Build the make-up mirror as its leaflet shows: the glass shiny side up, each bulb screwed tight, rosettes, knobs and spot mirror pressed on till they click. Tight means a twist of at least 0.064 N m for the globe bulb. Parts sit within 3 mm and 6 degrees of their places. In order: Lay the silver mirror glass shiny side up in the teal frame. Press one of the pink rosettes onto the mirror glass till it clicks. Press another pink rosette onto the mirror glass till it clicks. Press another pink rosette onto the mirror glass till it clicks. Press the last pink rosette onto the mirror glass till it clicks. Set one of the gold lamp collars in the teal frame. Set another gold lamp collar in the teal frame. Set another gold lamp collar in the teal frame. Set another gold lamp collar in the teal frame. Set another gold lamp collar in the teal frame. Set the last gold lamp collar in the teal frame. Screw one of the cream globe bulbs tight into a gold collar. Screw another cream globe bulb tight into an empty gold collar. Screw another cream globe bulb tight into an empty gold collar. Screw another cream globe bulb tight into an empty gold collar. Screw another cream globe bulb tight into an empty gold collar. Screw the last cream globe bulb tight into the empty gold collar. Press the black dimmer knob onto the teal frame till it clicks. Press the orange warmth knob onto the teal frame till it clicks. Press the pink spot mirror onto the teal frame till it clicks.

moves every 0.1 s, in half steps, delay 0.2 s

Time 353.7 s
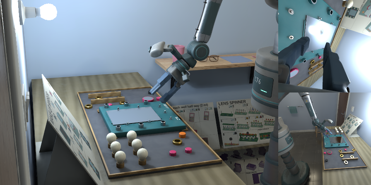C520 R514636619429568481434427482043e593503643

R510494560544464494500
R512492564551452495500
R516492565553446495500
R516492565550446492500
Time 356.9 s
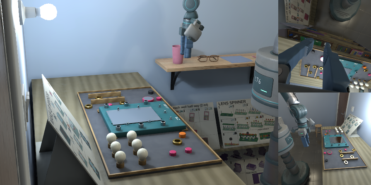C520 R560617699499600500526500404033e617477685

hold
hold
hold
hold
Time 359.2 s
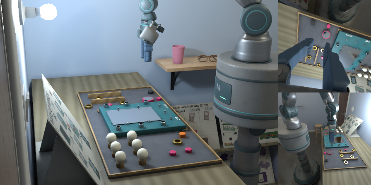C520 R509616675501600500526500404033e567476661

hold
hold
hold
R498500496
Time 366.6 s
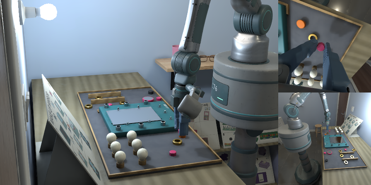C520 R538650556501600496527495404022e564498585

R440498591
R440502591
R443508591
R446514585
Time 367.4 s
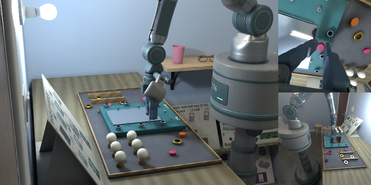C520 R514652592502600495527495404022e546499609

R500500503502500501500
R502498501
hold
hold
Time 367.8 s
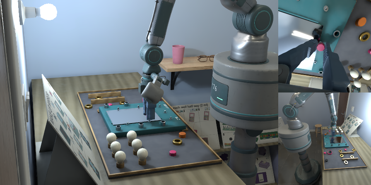C520 R512653594501600496527496404022e543500611

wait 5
R503502503
R502508504
R502510504
R502508504
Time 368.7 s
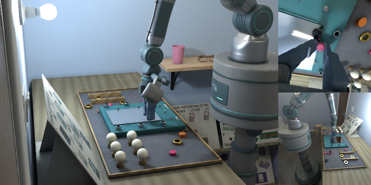C520 R512654595501600496527496404022e543500611

R503508503
R502508501
R502508501
R502512501
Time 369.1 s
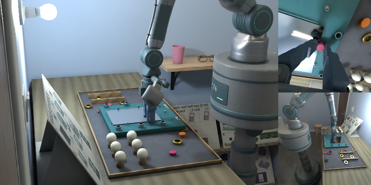C520 R512656595501600496527496404022e542502611

R502510501
R502512501
R502516501
R502520501
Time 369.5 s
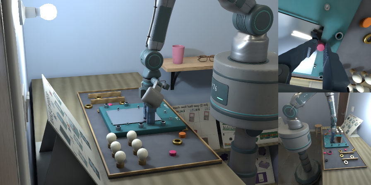C520 R512658595501600496527496404022e541504610

R500498500
hold
hold
hold
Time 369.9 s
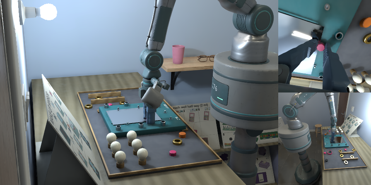C520 R512658595501600497527496404022e541504610

hold
hold
R502498501498500499510
hold
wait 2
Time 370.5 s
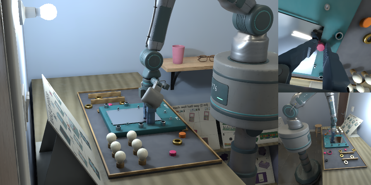C520 R512658595501600497527496404022e541504610

hold
R503496500
R503494497
R503484497
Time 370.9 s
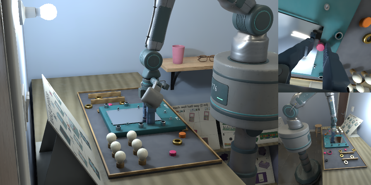C520 R512658595502600496527496404032e541504611

R504474493
R511466478
R517464457500498500500
R526468434502496501500
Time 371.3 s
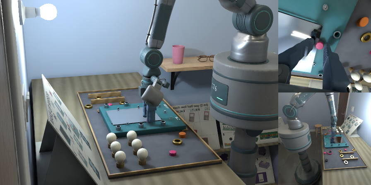C520 R513655594502600496527496404032e543501610

R532476417500494500500
R534484409499494502500
R535490407499496502500
R538496407498496499500
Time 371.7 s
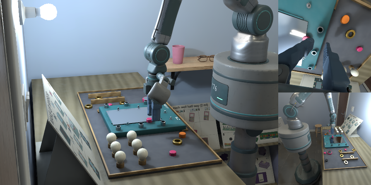C520 R518649580501600497529497404032e550497603

R535502407498494499500
R534508409498494499500
R534512412497496500500
R531516425497496500500
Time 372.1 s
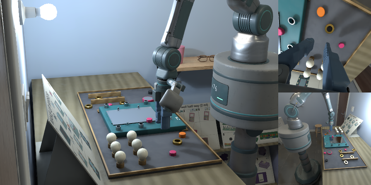C520 R525648560501600497533497406032e557499591

R523520441498496499500
R514518465
R507512485
R504504498
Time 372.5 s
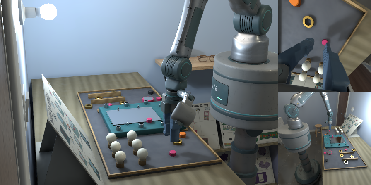C520 R531652543501600497536497407032e562505581

hold
R500498503
hold
hold
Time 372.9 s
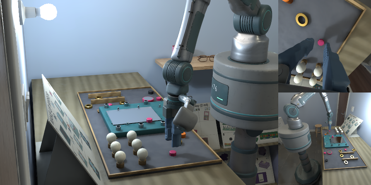C520 R532654540502600497536496407032e562507579

hold
R502506501
R502516501
R500528500
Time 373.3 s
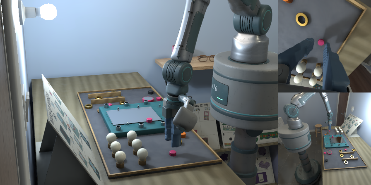C520 R532655540502600497536496407032e562507579

R498536499
R500534497
R500526500
R503516503
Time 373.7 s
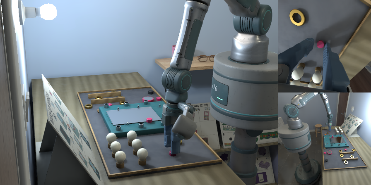C520 R531662540502600497536496407032e560512577

R502506501499500502500
R502504501
hold
R502504501500500500482
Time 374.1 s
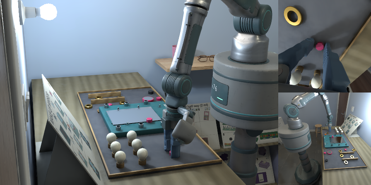C520 R531665540501600496536496407032e559515575

hold
hold
hold
R502500501
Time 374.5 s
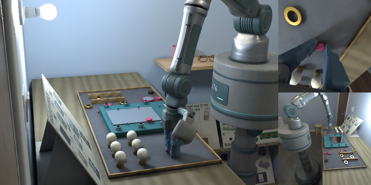C520 R531665540502600497536496407023e559516575

R502488501
R500470503
R501442506
R497424510
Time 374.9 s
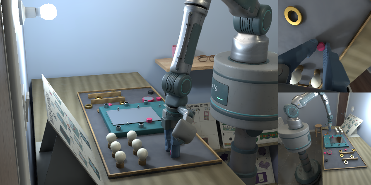C520 R531663539501600496536496407022e559515575

R484426523
R470440540
R454460558
R446474572
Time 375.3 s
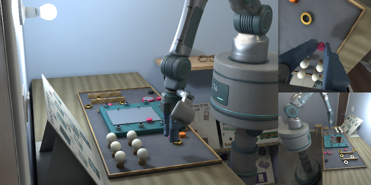C520 R529649543501600496536496407022e562504581

R441484578
R441488578
R441492578
R439496577
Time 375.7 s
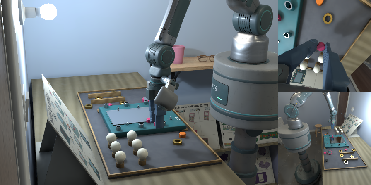C520 R517644558502600496536495407022e556499592

R439502577
R439508577
R442512577
R446516572
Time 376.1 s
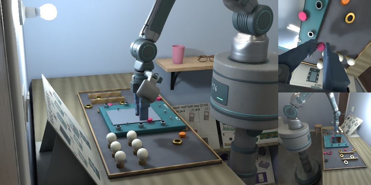C520 R503644574502600496536495407022e548500602

R456522557
R471530541
R485526521
R496518507
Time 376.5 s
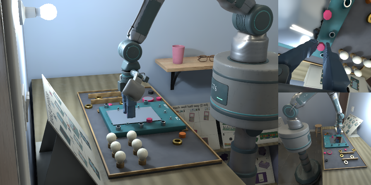C520 R492649588502600496536495407022e540504611

R502508501
hold
R502498501
hold
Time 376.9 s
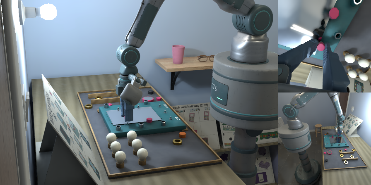C520 R491653589501600496536496407022e537508612

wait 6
R502502501
R502506501502500501500
R500510500
R501510498
R503508500
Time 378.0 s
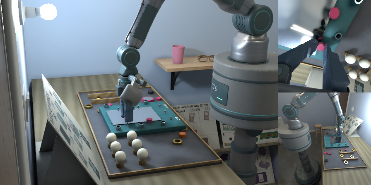C520 R491654589501600497536496407022e537509611

R502508501
R503508503
R502510501
R502510501
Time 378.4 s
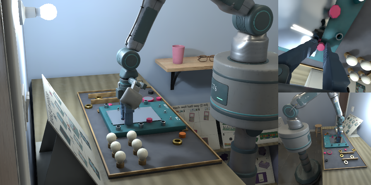C520 R491656589501600497536497407022e536510610

R502510501
R502514501
R502518501
R502522501
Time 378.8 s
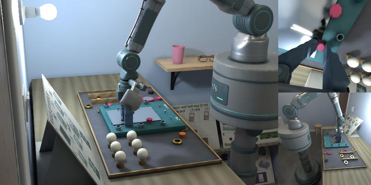C520 R491658589501600497536497407022e536512610

R500498500500500500500
R502498501
hold
hold
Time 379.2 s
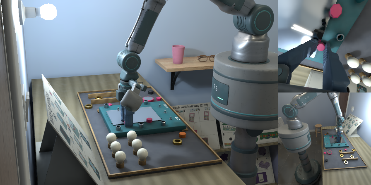C520 R491658589501600498536498407022e536512610

hold
hold
R502498501500500500510
hold
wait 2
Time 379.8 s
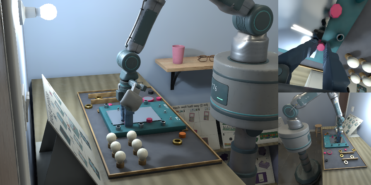C520 R491658589501600498536498407022e536512610

hold
R503498500
R504494498
R504486498498498499500
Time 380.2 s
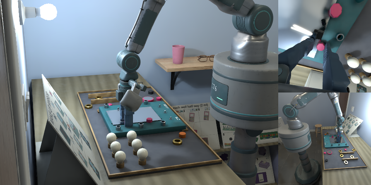C520 R491658589501600498536497407032e536512610

R500476503498496499500
R496466520500486500500
R491460539500472500500
R481462570500454500500
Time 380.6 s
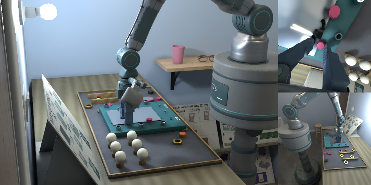C520 R491655589501600497538497408032e536510610

R473468599500440500500
R468474614500432500500
R469480609502430501500
R471490601503428500500
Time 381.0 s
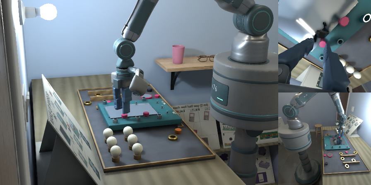C520 R486648604503600496569496428032e536505619

R471496598503426500500
R471502601503428500500
R473504602503428503500
R473508602503428503500
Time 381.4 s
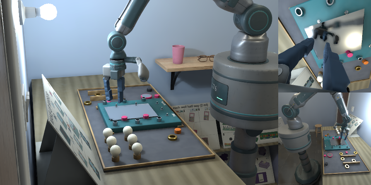C520 R480647626504600498597496475032e533505633

R474512598503430500500
R476520586503438500500
R481524570502450501500
R489520545502468501500
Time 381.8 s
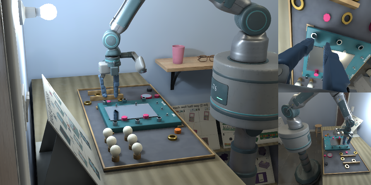C520 R473650648504600500596496528032e530509645

R496514520503484503500
R499506504
hold
hold
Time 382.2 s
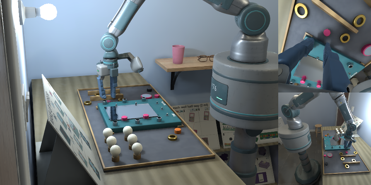C520 R471654656503600501588496548032e527514651

R503498500500500500500
hold
hold
hold
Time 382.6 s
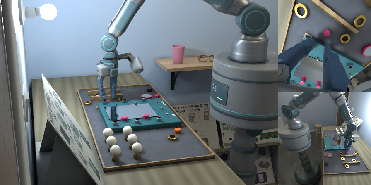C520 R471654656503600502588496548032e527514651

hold
R503496497
R504496495
R504496495
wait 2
R501498506500506500500
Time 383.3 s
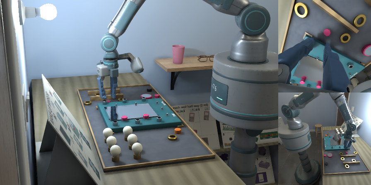C520 R471654656503600502588496548032e527514651

R500498513500512500500
R499498523500518500500
R497496529500524500500
R500496526500522500500
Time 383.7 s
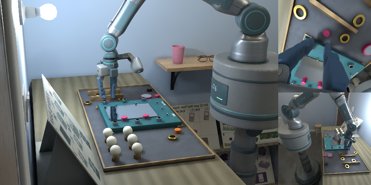C520 R470654657503600502590496544032e527515652

R500496516500514500500
R501498508
R502498501502502501500
hold
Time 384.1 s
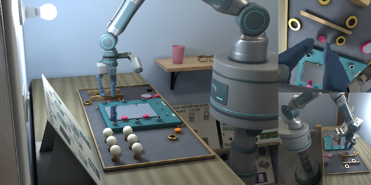C520 R470654662504600501595496530032e527515655

R501496498500500500500
hold
hold
hold
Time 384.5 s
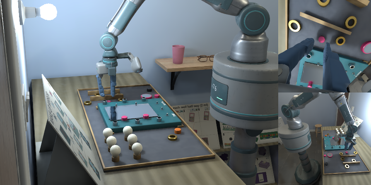C520 R469654663504600501595496529032e527515655

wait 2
R503492500500498500500
R502488504500496500500
R501490508500492500500
R501494511502488501500
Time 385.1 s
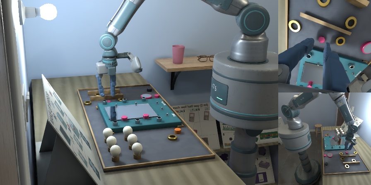C520 R469654663504600501595496530032e527515655

R501502508502490501500
R502504504
R502504501500498500500
hold
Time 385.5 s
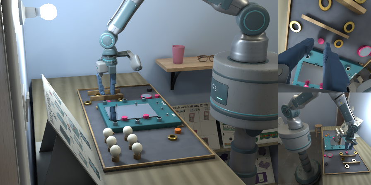C520 R469653665503600502593496536032e527515656

hold
hold
R503496497
hold
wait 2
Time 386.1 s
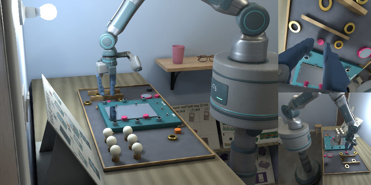C520 R469654665503600502593496537032e527516657

R503506500
R504516498
R504528498
R504536498501500498500
R504534498
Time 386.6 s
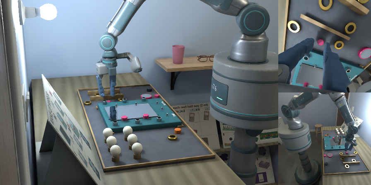C520 R469656665503600502593496537032e526517657

R504526498
R503516500
R501508498
hold
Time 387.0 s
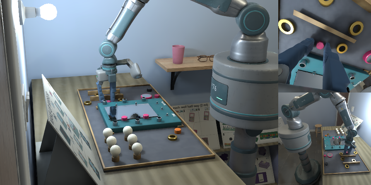C520 R469663665505600502593495537032e524523657

R501500498500500500482
hold
hold
hold
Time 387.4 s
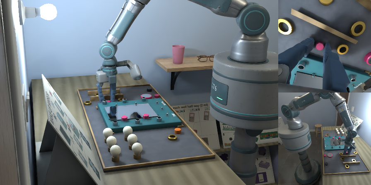C520 R469665665505600502593495537032e523524657

hold
hold
R501498498
R501488498
R501472498
